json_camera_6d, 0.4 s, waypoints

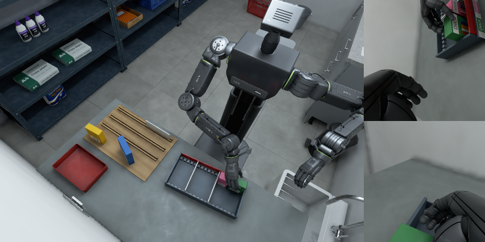R 273 287 1048, 46 66 59, -37 75 -55, 47, tips 13 10 105, 17 68 105, 4 69 105, -11 69 102, -23 71 92. L 530 257 961, 9 89 45, 94 -22 25, 65, tips 12 0 105, 18 -78 105, 3 -78 106, -10 -78 102, -23 -79 90. Base. Camera 1121, 6 -56 -83
{"right": {"position": [0.273, 0.287, 1.048], "rotation": [0.807, -0.038, -0.589, -0.366, 0.750, -0.551], "gripper": 0.047, "thumb": [0.013, 0.010, 0.105], "index": [0.017, 0.068, 0.105], "middle": [0.004, 0.069, 0.105], "ring": [-0.011, 0.069, 0.102], "little": [-0.023, 0.071, 0.092]}, "left": {"position": [0.530, 0.257, 0.961], "rotation": [-0.322, -0.404, 0.856, 0.943, -0.223, 0.249], "gripper": 0.065, "thumb": [0.012, 0.000, 0.105], "index": [0.018, -0.078, 0.105], "middle": [0.003, -0.078, 0.106], "ring": [-0.010, -0.078, 0.102], "little": [-0.023, -0.079, 0.090]}, "base": [0.000, 0.000, 0.000]}

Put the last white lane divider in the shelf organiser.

{"right": {"position": [0.203, 0.218, 1.045], "rotation": [0.858, 0.080, -0.508, -0.391, 0.744, -0.543], "gripper": 0.021, "thumb": [0.013, 0.022, 0.105], "index": [0.017, 0.057, 0.105], "middle": [0.004, 0.056, 0.105], "ring": [-0.011, 0.059, 0.102], "little": [-0.023, 0.061, 0.092]}, "left": {"position": [0.530, 0.257, 0.961], "rotation": [-0.322, -0.404, 0.856, 0.943, -0.223, 0.249], "gripper": 0.065, "thumb": [0.012, 0.000, 0.105], "index": [0.018, -0.078, 0.105], "middle": [0.003, -0.078, 0.106], "ring": [-0.010, -0.078, 0.102], "little": [-0.023, -0.079, 0.091]}, "base": [0.000, 0.000, 0.000]}
